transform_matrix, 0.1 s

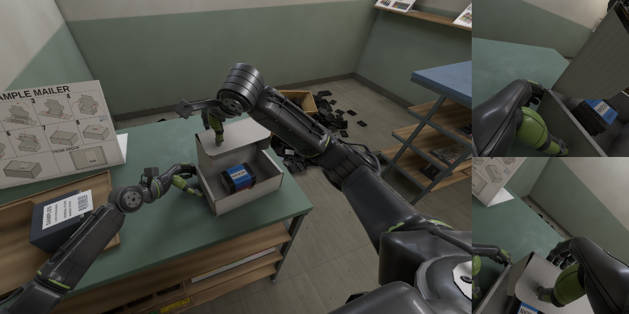R 536 -123 1073, 10 1 -100, 99 12 10, 46, tips 17 17 125, 21 78 126, 4 78 125, -13 79 121, -27 80 109. L 533 -61 900, -16 -82 -55, -98 21 -2, 88, tips 15 5 125, 21 -99 126, 4 -99 125, -13 -99 122, -27 -95 107. Base. Head -20 45. Camera 100 -27 1430, 66 -24 -71, -34 -94 0
right matrix: -0.121 0.988 0.096 0.536 0.993 0.121 0.005 -0.123 -0.006 0.096 -0.995 1.073; gripper: 0.046; thumb: 0.017 0.017 0.125; index: 0.021 0.078 0.126; middle: 0.004 0.078 0.125; ring: -0.013 0.079 0.121; little: -0.027 0.080 0.109
left matrix: -0.133 -0.978 -0.162 0.533 -0.536 0.209 -0.818 -0.061 0.834 -0.022 -0.552 0.900; gripper: 0.088; thumb: 0.015 0.005 0.125; index: 0.021 -0.099 0.126; middle: 0.004 -0.099 0.125; ring: -0.013 -0.099 0.122; little: -0.027 -0.095 0.107
base: 0.000 0.000 0.000
head: -0.347 0.785

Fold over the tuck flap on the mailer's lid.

right matrix: -0.120 0.978 0.172 0.520 0.993 0.119 0.014 -0.127 -0.007 0.172 -0.985 1.059; gripper: 0.045; thumb: 0.015 0.017 0.125; middle: 0.004 0.078 0.126; little: -0.028 0.080 0.109
left matrix: -0.133 -0.978 -0.163 0.533 -0.536 0.210 -0.818 -0.061 0.833 -0.021 -0.552 0.899; index: 0.021 -0.097 0.126; little: -0.028 -0.099 0.105
head: -0.345 0.786
